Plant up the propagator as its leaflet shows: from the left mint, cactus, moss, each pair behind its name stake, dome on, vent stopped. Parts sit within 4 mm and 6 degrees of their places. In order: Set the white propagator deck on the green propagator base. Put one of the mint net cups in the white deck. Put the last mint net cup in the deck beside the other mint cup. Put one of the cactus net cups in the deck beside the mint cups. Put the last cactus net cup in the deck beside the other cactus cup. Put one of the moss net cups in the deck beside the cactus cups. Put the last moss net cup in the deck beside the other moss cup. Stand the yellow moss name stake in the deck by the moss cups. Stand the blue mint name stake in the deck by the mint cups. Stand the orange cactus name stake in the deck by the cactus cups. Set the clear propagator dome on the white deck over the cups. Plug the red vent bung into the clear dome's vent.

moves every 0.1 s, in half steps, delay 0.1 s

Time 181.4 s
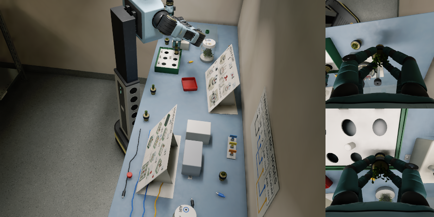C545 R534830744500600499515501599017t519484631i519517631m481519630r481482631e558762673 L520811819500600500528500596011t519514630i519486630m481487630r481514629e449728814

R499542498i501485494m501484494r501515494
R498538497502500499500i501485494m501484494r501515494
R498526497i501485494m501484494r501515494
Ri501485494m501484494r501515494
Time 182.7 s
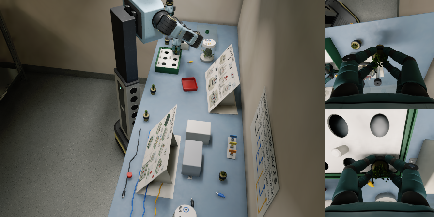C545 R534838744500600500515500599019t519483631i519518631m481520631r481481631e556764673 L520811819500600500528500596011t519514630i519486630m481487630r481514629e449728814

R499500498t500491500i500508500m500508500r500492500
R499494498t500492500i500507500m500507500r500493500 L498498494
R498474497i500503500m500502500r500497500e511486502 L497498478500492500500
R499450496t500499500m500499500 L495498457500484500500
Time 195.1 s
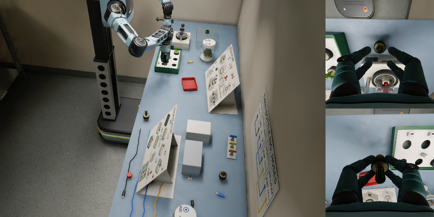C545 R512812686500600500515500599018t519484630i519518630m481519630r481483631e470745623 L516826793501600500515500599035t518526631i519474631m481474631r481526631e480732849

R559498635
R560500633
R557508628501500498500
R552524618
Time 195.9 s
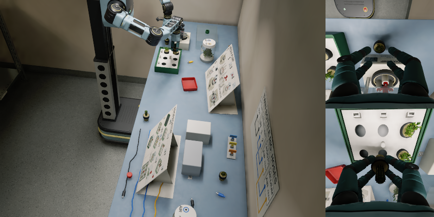C545 R530818724499600499515501599018t519484630i519518630m481519630r481483631e490751660 L516826793501600500515500599035t518526631i519474631m481474631r481526631e480732849

R502548501
R499526498
hold
hold
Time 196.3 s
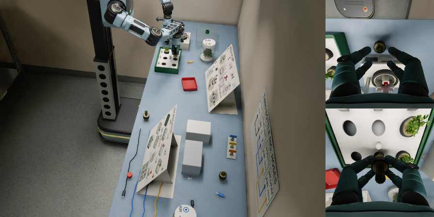C545 R531826726500600500515500599018t519484630i519518630m481519630r481483631e489755664 L516826793501600500515500599035t518526631i519474631m481474631r481526631e480732849

hold
hold
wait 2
R497498495 L499498496
R496498493
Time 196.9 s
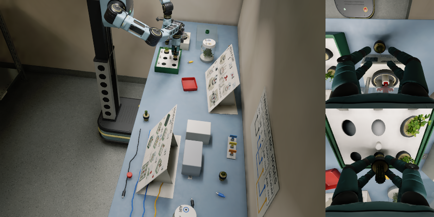C545 R531827726500600500515500599018t519484630i519518630m481519630r481483631e489755664 L516826793501600500515500599035t518526631i519474631m481474631r481526631e480732849

hold
hold
hold
hold
R501514498 Lt500504500i500497500m500496500r500504500
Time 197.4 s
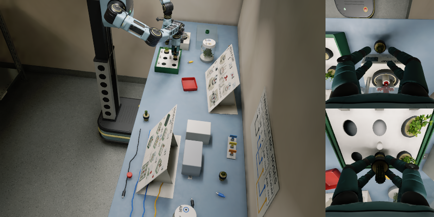C545 R531827726500600500515500599018t519484630i519518630m481519630r481483631e489755663 L516826793501600500515500599035t518526631i519474631m481474631r481526631e480732849

R501530498500502500500 L496502499
R501542498 L496518499
R498546499 L496536499
R498546499 L498560499i500499500
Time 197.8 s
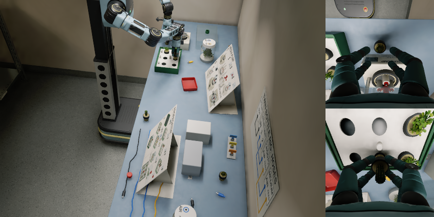C545 R531831726500600500516500599018t519484630i519518630m481519630r481483631e489756665 L516826793501600500515500599041t518529631i519472631m481471631r481529631e480733849

R498540499 L498574499
R496528499 L498572499500502500500
L497558497
L497536497
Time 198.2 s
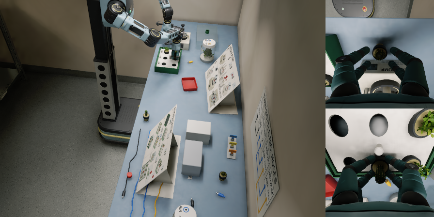C545 R531837726500600500516500599018t519484630i519518630m481519630r481483631e487759667 L516837793500600500515500599042t518529631i519471631m481471631r481529631e484737846

L496518499500500500500
R497500497 L496506499
hold
hold
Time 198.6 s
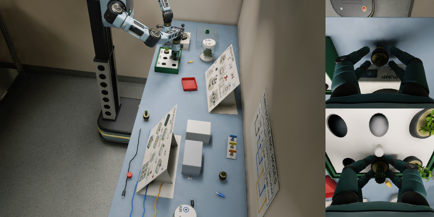C545 R531838726500600500516500599018t519484630i519518630m481519630r481483631e487759667 L516842793500600500515500599042t518529631i519471631m481471631r481529631e485739844

Rt500506498i500489496m500489496r500511496 Lt500494500i500505500m500505500r500495500
R499502498t500502500i500496499m500496499r500504499 L499500498
R499500498t500499500i500501500m500501500r500499500 Lt500494500i500506500r500495500
Rt500497500i500503500m500503500r500497500 L499498498t500494500i500506500m500505500r500495500
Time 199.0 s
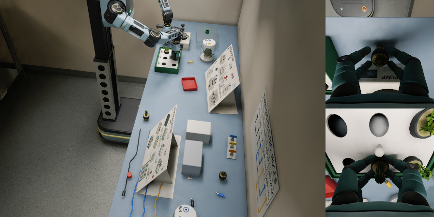C545 R531838726500600500516500599019t519483631i519519631m481519630r481482631e487759667 L516842793500600500515500599034t518525631i519474631m481474631r481526631e485739844

Rt500495500i500505500m500505500r500495500 Lt500494500i500506500m500505500r500495500
R498496499t500492500i500506500m500507500r500493500 Lt500494500i500506500m500505500r500495500
R496474499i500506500m500506500r500494500e509484492 Lt500494500i500506500m500505500r500495500
R496450499i500503500m500502500 L498498499t500499500i500506500m500499500r500495500
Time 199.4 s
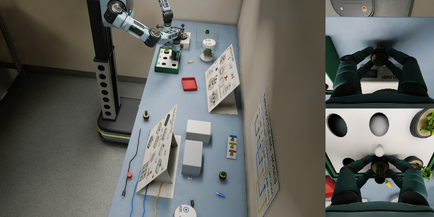C545 R531838726500600500516500599031t519477631i519524631m481525630r481477631e487759667 L516842793500600500515500599022t518518632i519480631m481478631r481521631e486739844

R497422497r500499500 Lt500496498i500505498m500505498r500495498
R496410493 Lt500493496i500511495m500512496r500490496
R496420472 Lt500488495i500516493m500518494r500484494
R495440446 Li500517493
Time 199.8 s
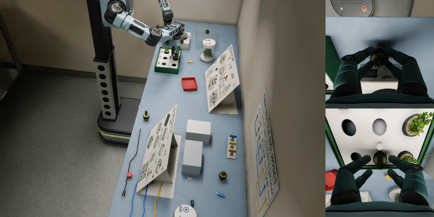C545 R531826725500600500516500599036t519474631i519526631m481526630r481474631e489755663 L516842793500600500515500599018t518516630i519482631m481480631r481519631e486739844

R491466412 Lt500490497i500516494
R490482382 L497494497
R488494362 L497478497
R486498354e456480392 L496456499
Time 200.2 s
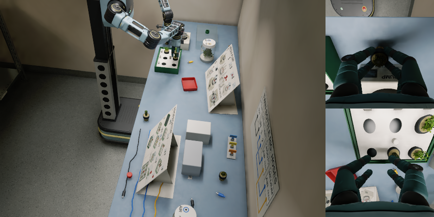C545 R530821711501600500516500599036t519474631i519526631m481526630r481474631e488752651 L516842793500600500515500599016t519516630i519483631m481481631r481518631e485739844

R485498351 L498424499
R485498349 L498398499
R486498349 L495380494
R486500349 L490374486
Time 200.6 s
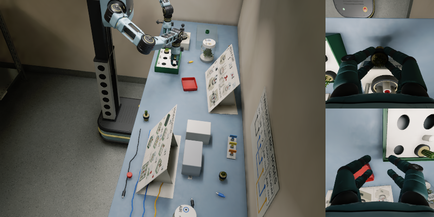C545 R528820687500600500516500599036t519474631i519526631m481526630r481474631e479749634 L516829793500600500515500599016t519516630i519483631m481481631r481518631e482735847

R483500350 L479392466
R479500351 L471418445e514482494
R472498353 L467452436
R463500353 L468476440
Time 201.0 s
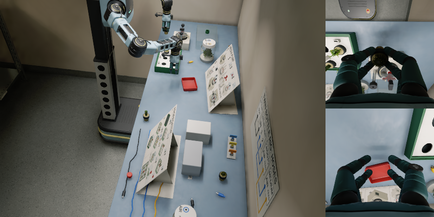C545 R526821663500600500516500599036t519474631i519526631m481526630r481474631e468745621 L513813787500600500515500599016t519516630i519483631m481481631r481518631e479730850

R454498356 L477490459
R447498360 L486496479
R437498366
R429498370
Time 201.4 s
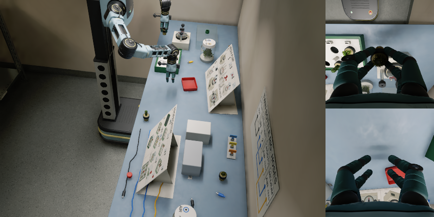C545 R519821640500600501516499599036t519474631i519526631m481526630r481474631e454741611 L510811780500600500515500599016t519516630i519483631m481481631r481518631e483730848

R424498372
R422498374 L498500499
R420498373
R417498374
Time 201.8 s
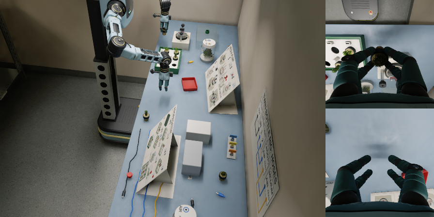C545 R507821619500600500516500599036t519474631i519526631m481526630r481474631e440735606 L510811780500600500515500599016t519516630i519483631m481481631r481518631e483730847

R417498374
R417498374
R419498375
R420498377498498501500
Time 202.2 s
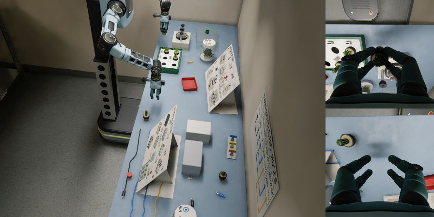C545 R494821599500600500516499599036t519474631i519526631m481526630r481474631e428729604 L510811780500600500515500599016t519516630i519483631m481481631r481518631e483730847

R426502387
R436506403
R453518429
R469528457
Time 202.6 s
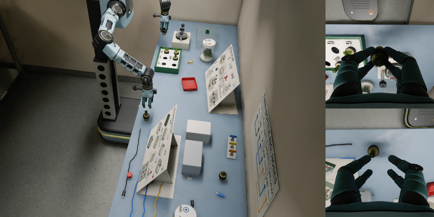C545 R483821581500600500515500599036t519474631i519526631m481526630r481474631e423725604 L510811780500600500515500599016t519516630i519483631m481481631r481518631e483730847

R483526480
hold
hold
hold
